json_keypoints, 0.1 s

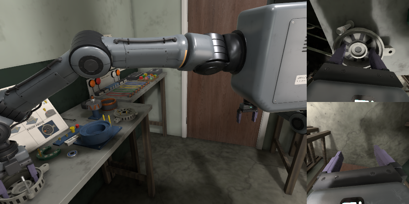R 480 -203 701, 0 0 -100, 0 100 0, 94. L -60 875 860, 0 0 -100, 75 -67 0, 70. Base. Camera -486 441 1288, 92 -3 -38, -6 -100 -7
{"right": {"points": [479.8, -203.0, 821.3, 479.8, -260.0, 701.3, 479.8, -146.0, 701.3]}, "left": {"points": [-59.6, 874.9, 980.5, -26.2, 844.9, 860.4, -93.4, 905.1, 860.6]}, "base": [0.0, 0.0, 0.000]}

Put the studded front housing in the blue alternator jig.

{"right": {"points": [479.7, -203.0, 821.4, 479.7, -260.0, 701.4, 479.7, -146.0, 701.4]}, "left": {"points": [-59.2, 875.0, 979.1, -40.8, 858.5, 859.0, -78.2, 892.0, 859.2]}, "base": [-0.3, 0.0, 0.000]}
